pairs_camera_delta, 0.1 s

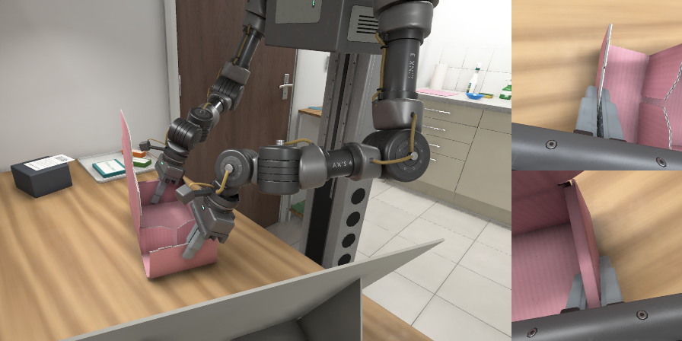R -295 79 890, -46 87 16, -45 -38 81, 9. L -138 165 625, -52 82 25, -39 -49 78, 3. Base. Camera 468, 6 -92 -40

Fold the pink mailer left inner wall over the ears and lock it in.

R: position x=-1 y=+1 z=+0 rotation rx=-0.3 ry=-0.3 rz=+0.4 grip=-3 | L: position x=-1 y=-16 z=-1 rotation rx=-1.5 ry=+0.1 rz=-0.4 grip=-3 | base forward=+0 left=+0 turn_left=+0.0
